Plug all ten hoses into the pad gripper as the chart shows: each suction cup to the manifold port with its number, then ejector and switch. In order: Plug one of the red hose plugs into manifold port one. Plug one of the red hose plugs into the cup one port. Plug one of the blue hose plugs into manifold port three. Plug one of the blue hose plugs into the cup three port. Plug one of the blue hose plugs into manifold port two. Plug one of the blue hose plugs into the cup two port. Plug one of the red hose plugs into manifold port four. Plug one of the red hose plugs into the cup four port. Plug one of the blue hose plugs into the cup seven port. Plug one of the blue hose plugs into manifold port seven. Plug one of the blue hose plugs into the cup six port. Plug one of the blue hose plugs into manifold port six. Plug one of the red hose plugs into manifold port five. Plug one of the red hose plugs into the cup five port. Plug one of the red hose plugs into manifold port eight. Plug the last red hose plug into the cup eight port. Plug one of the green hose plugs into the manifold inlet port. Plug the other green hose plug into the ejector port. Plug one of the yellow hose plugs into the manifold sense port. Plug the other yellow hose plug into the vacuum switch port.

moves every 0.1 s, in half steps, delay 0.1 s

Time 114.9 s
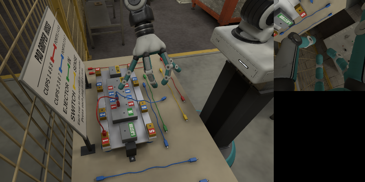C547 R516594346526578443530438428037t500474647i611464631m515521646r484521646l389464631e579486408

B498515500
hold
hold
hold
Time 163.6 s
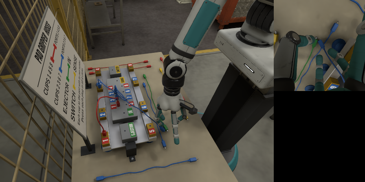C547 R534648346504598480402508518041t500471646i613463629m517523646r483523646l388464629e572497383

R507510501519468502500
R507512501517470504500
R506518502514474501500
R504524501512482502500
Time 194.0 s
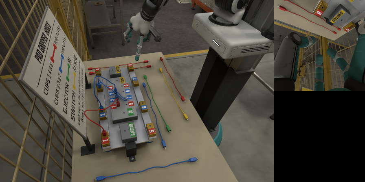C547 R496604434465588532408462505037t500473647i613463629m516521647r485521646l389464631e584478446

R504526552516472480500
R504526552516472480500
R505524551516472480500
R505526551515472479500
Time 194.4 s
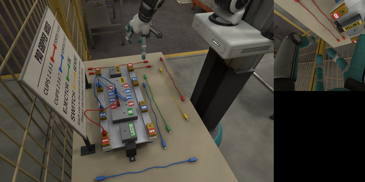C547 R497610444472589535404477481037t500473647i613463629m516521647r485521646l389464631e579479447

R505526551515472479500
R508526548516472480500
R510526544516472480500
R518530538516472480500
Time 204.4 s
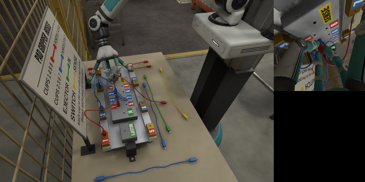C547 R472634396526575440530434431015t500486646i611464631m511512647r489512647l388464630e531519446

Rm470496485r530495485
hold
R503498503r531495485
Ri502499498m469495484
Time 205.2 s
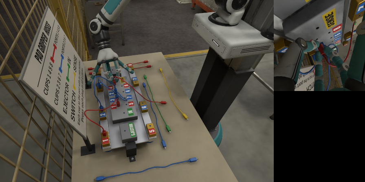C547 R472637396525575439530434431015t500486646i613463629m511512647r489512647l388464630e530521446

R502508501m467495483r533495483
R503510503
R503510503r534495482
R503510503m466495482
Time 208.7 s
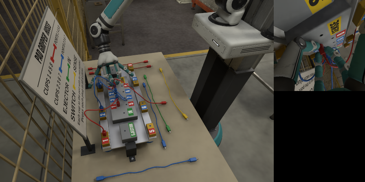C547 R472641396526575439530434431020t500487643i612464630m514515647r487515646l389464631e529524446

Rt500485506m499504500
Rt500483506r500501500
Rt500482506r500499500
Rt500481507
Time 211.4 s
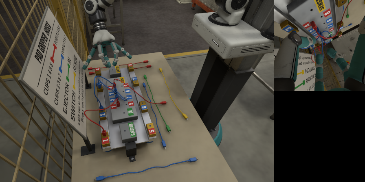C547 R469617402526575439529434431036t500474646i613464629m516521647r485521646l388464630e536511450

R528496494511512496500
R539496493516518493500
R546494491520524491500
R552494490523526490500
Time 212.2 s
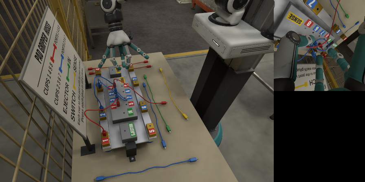C547 R486616398518587454498454411041t500471647i613464629m517523647r483523646l388464630e549497445

R553496489523524490500
R553496489523524490500
R550496489524526489500
R549500491526526490500
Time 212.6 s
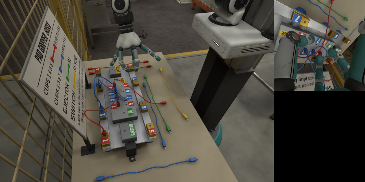C547 R497616396518593467478471407041t500471647i613464629m517523647r483523646l388464630e558491442

R547508489524526489500
R546516491523526490500
R542524493523526490500
R539530493524526489500
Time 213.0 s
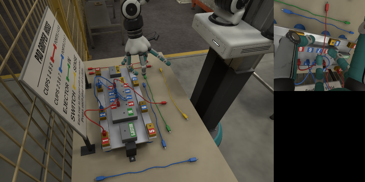C547 R507619393520596480459490410041t500471647i613464629m517523647r483523646l388464630e562489438

R538534492524526489500
R539534490523526490500
R540534492523526490500
R539532493523526490500
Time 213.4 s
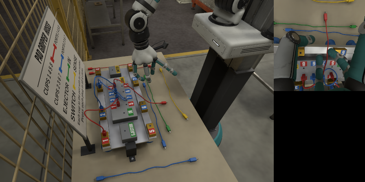C547 R515626391525597493442509419041t500471647i613464629m517523647r483523646l388464630e561492432

R538534495524526489500
R538534492524526489500
R538534492523526490500
R538534492523526490500
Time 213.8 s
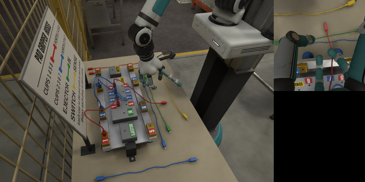C547 R523634389532594505429528435041t500471647i613464629m517523647r483523646l388464630e558497425

R538534495523526490500
R536536493523526490500
R539540493520524491500
R540542492518522491500
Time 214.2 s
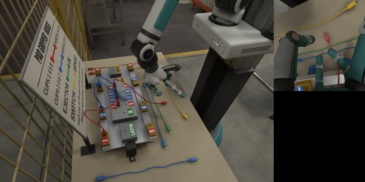C547 R531642388541590515421543456041t500471647i613464629m517523647r483523646l388464630e555503418

R536544493513518493500
R529546496508512496500
R518538500504506498500
R510526500
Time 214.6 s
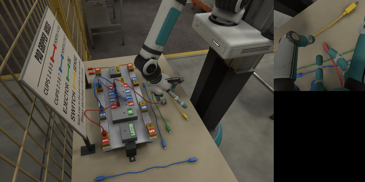C547 R538652386547587518419550470041t500471647i613464629m517523647r483523646l388464630e552511412

R504512501
hold
hold
R498510506497498500500
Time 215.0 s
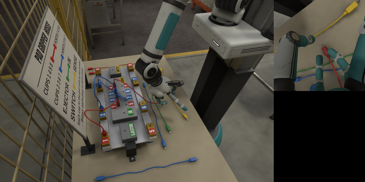C547 R538654386547586518419550470041t500471647i613464629m517523647r483523646l388464630e551514410

R495520506496498499500
R495524503
R496522502
R499516502
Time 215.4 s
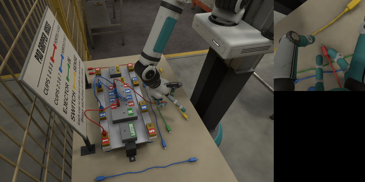C547 R537658386547586517419550469041t500471647i613464629m517523647r483523646l388464630e549517410

R499510502t500502500m499498500r501499500l499500499
R497504500t500505500m497496500r503496500
R497502500m497496500
R497502500t500505500m497496500r503496500l498499498
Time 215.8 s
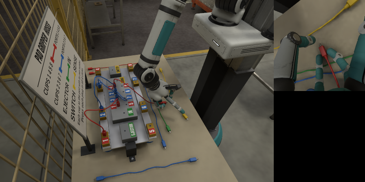C547 R537661386547587517419550469036t500474647i613464629m515521647r484522647l389464631e548519409

R497502500t500505500m497496500r503496500
Rt500505500m497496500r503496500
Rt500505500m499500500r501500500
R500498503t500505500r500501500
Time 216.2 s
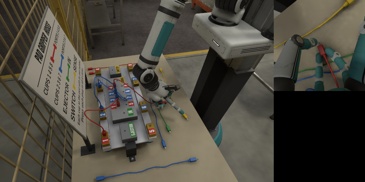C547 R536661386547587517419550469026t500480647i613464629m513517647r486517647l388464630e547520409

Rt500505500m500501499
Rt500505500
Rt500505500
Rt500505500
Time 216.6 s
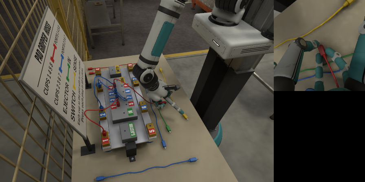C547 R536661386547587517419550469024t500486647i613464629m514518647r486519647l388463630e547520409

Rt500505500
Rt500505500
Rt500505500
Rt500501499r502498499
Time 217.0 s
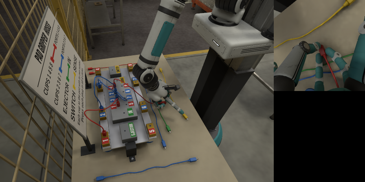C547 R536661386547587517419550469020t500492647i613464629m514518646r486519647l388463630e547520409

Rt500493500m494493500r506493500
Rt500491500m493492499r507491499
Rt500494500m493492499r507491499
Rm492494498r508493498
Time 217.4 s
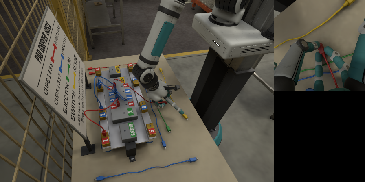C547 R536661386547587517419550469017t500487647i613464629m512513648r487513648l388463630e547520409

R502496501
R502492501m491497498r509496497
R502488501m491497497r509497496
R502476504r510498495
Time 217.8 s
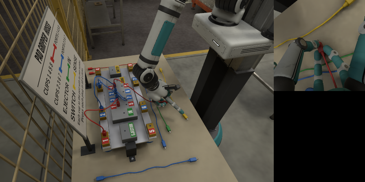C547 R536661385547587517419550469014t500486646i613464629m512510648r488510649l388463630e547519409

R502464504m490498496
R500452503r510499495
R502450501m489499495r511499495
R502466501m489500495
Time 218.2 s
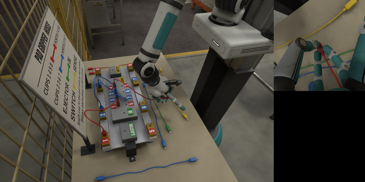C547 R536653386547587516419550469014t500486646i613464629m512509648r488510647l388463630e550514411

Rr512499496
Rm488501495r513500496
Rm487501496
Rr514500496
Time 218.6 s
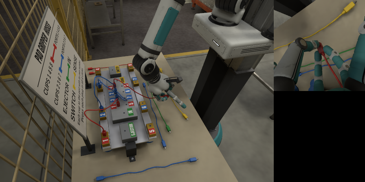C547 R536650386547587517419550469014t500486646i613464629m512510647r489510647l388463630e551512412

Rm486500496r514500496
R499494504497498500500m485500495r515500495
R493484505495496503500m484500495
R485466509492494509500m483500495r515499495
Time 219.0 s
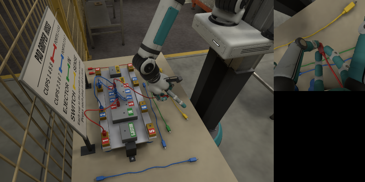C547 R535650386547587516420549467016t500486646i613464629m512512647r489512647l388463630e551511412

R475444515487492516500m482500494r516499494
R466426519484488520500m482499494
R458414523480486525500m481498493r517498493
R454414525479484526500r518497493
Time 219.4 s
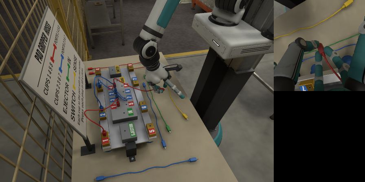C547 R529637388535593510417535457017t500486646i613464629m512513648r488513648l388463630e557501419

R447420527479484526500r519497493
R438434532479484526500m480497492
R425454535479484526500r520496492
R417474538479484526500m479497491
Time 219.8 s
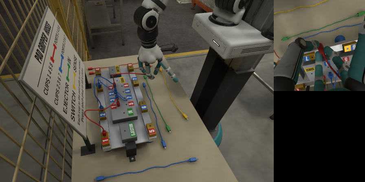C547 R516622394515599497418511443017t500486646i613464629m512513648r488513648l388463630e567488432

R412488542479484526500r521496491
R411494543479486526500m478497491
R415496542479486526500m478496490r522496490
R419498540480486525500m477496490r522495490
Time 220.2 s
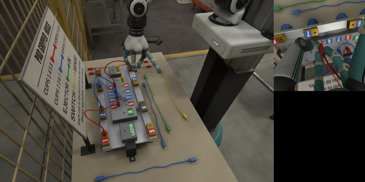C547 R496620402497598482425486435016t500486646i613464629m511513648r488513648l388463630e566486440

R426498538483488525500
R430500536484488523500m476496490r523495490
R432500533484488520500m476496489r523495489
R432498533485490519500r524495489
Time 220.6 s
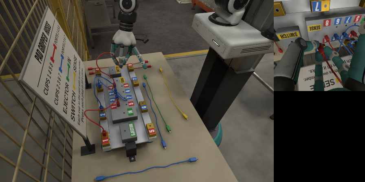C547 R480620409484593469436466431016t500486646i613464629m511513648r488513648l388463630e561488445

R434498534484490520500m475495488r524494488
R434500534484488520500r525494488
R431504534482488522500m474495488
R432512533484488520500r526494488
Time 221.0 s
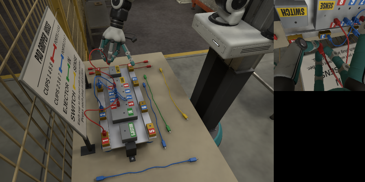C547 R465620416474586456447450431016t500486646i613464629m511512647r489513648l388463630e553493451

R436528531486490517500r526494487
R446540526489492514500m473495487
R461548520492496509500r527494486
R477548512m472495487
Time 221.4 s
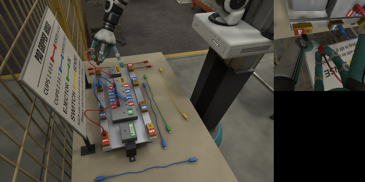C547 R452627421468578446459438434015t500486646i613464629m511512647r489512648l388463630e543502456

R491536505500500503500m472495486r528494485
R499522502500500503500
Rm471495485r529493485
R503502503
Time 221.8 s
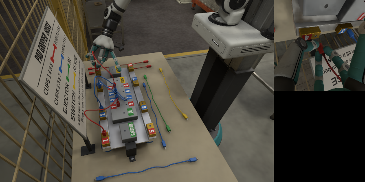C547 R449634422467577446460437434015t500486646i613464629m511512647r489512647l388463630e537508457

Rm470495485
Rr530493484
hold
Rm469495484
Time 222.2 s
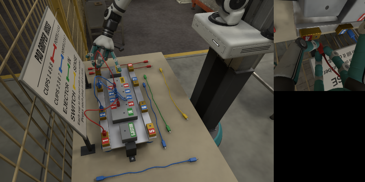C547 R449634423467577446460437434015t500486646i613464629m511512647r489512647l388463630e537509457

Rr531493483
R503502500
R503510500m468494483
R503512500r532493482
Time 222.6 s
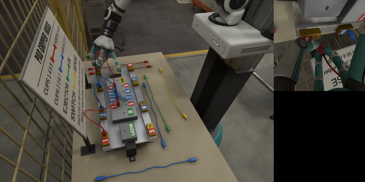C547 R450635422467577446460437434015t500486646i613464629m511512647r489512647l388463630e537509457

R503510500
R503508503r533492482
R503510503m467494482r533492481
R503510503
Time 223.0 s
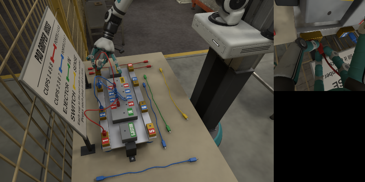C547 R450637422467577446460437434015t500486646i613464629m511512647r489512647l388463630e536510457

R503510503m466494482r534492481
R503510503m466494481
Rr534492480
Rm465494481
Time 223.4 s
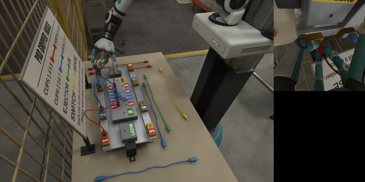C547 R450638423467577446460436434015t500486646i613464629m511512647r489512647l388463630e535511457

Rm465493480r535492479
hold
R504506501m464493480r535491479
R506510502r536491479
R506514502m464493479
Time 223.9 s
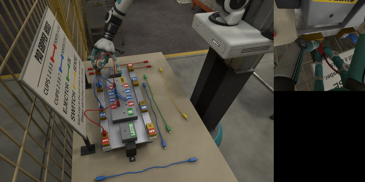C547 R450638423467577446460436434015t500486646i613464629m511512647r489512647l388463630e535511457

R504520501m463493479r536491478
R506522499r537491478
R506524499m463493478
R504518501t500497501m462493478r537491477
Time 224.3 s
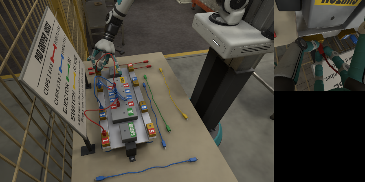C547 R450640423466577445460436434014t500488645i613464629m511512647r489512647l388463630e535512457

R506518502t500496502m462492478
R506516502r538490477
R506506502t500495503m462492477r538490476
R504500501m462491477
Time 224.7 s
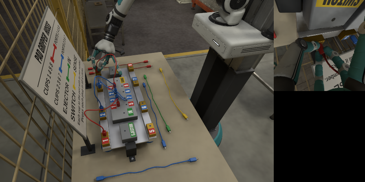C547 R450640423466577445461436434014t500488645i613464629m511512647r489512647l388463630e535512458

Rt500495503
R504502501t500495503
Rt500494503m462491476r538490475
R504502501
Rt500498501m481496491r520495491
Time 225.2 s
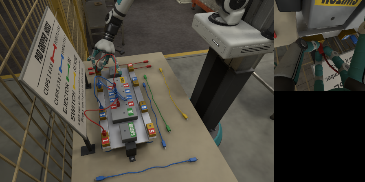C547 R450640423467577446460437434014t500487646i613464629m511512647r489512647l388463630e535512457

R503500503t500499500i499500501m492498497r508498497l501500500
Rt500500501i498500502m495499498r505499498l501500501
Rt500500501m496499499r504499499
Rt500499500l498500498
Rt500496500m497501499r503501499
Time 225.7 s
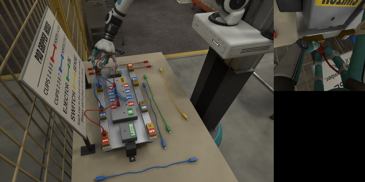C547 R450640423467577446460437434016t500488646i611464631m513512648r488513648l389464631e535512457

Rt500492501i501500499m499504499r500504499l498500498
Rt500490501i502500498m501506499r499506499l496499496
Rt500489502m501506499r499506499l496498496
Rt500489502i503499497m500505499r500505499
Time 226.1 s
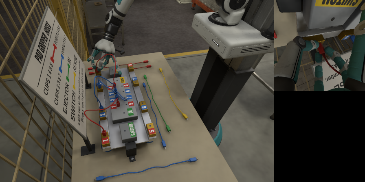C547 R450640423467577446460437434022t500485644i610464632m514516647r486516647l390465632e535512457

Rt500489503m500504499r500504499
Rt500488504m500501500r500502500
Rt500488504r501500500
Rt500487505r500499501
Rt500484505m501501500r499501500
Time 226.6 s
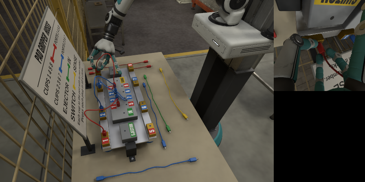C547 R450639423467577446460437434029t500481644i611464631m514519646r486520646l388463630e535512457

R503500503t500482505
R503496503t500481506
R503488503t500482506
R505476504t500483505
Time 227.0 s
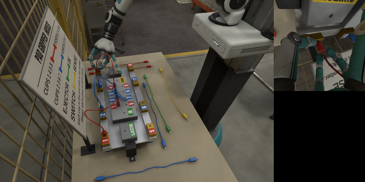C547 R450638423467577446460437434036t500473646i611464631m515520646r485521646l388463630e536511457

R504454508t500501500
R508440512t500510497
R512434517t500512497
R515434523
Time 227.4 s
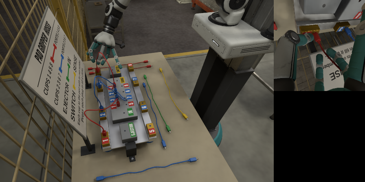C547 R451629424467577446460437434039t500469648i611464630m515521646r485521646l388463630e540506458

R513434526
R512444523
R508468512
R505488504
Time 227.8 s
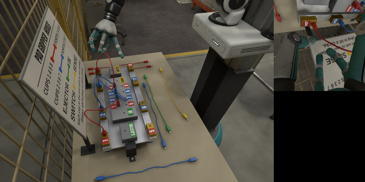C547 R454616429467577446460437434036t500473646i612464630m515521646r485521646l388463630e547497460

hold
hold
hold
hold
